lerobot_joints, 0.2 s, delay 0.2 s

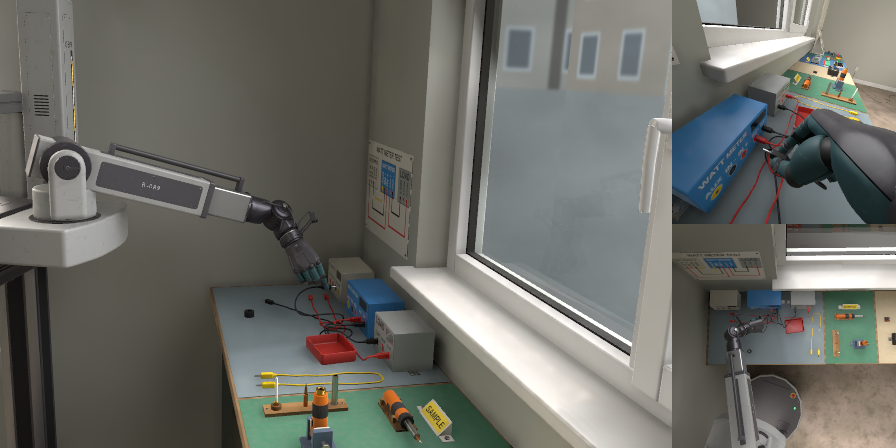R joints -33 73 89 -49 -64 131, 650 235 108, 46 17 -87, 36 -93 1, 0, tips 18 41 122, 16 64 122, 7 33 71, -8 29 65, -17 31 57. Torso joints 690. Base. Camera 857 -1565 678, -10 97 -22, 99 11 4
{"j1.pos": -33.2, "j2.pos": 73.5, "j3.pos": 89.3, "j4.pos": -48.6, "j5.pos": -63.8, "j6.pos": 130.8, "grip.pos": 0, "thumb_x.pos": 17.5, "thumb_y.pos": 41.2, "thumb_z.pos": 121.9, "index_x.pos": 15.8, "index_y.pos": 63.9, "index_z.pos": 122.1, "middle_x.pos": 6.8, "middle_y.pos": 32.9, "middle_z.pos": 71.3, "ring_x.pos": -7.9, "ring_y.pos": 29.3, "ring_z.pos": 64.9, "little_x.pos": -17.1, "little_y.pos": 30.7, "little_z.pos": 57.4, "t1.pos": 689.7, "forward.pos": 0.0, "left.pos": 0.0, "turn_left.pos": 0.0}

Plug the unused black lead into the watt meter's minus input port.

{"j1.pos": -33.8, "j2.pos": 72.4, "j3.pos": 93.9, "j4.pos": -49.0, "j5.pos": -63.6, "j6.pos": 132.2, "grip.pos": 0, "thumb_x.pos": 17.8, "thumb_y.pos": 48.9, "thumb_z.pos": 119.0, "index_x.pos": 16.8, "index_y.pos": 56.6, "index_z.pos": 120.4, "middle_x.pos": 6.8, "middle_y.pos": 32.8, "middle_z.pos": 71.3, "ring_x.pos": -7.9, "ring_y.pos": 28.9, "ring_z.pos": 63.5, "little_x.pos": -16.1, "little_y.pos": 30.8, "little_z.pos": 58.4, "t1.pos": 689.7, "forward.pos": -0.1, "left.pos": 0.1, "turn_left.pos": 0.0}
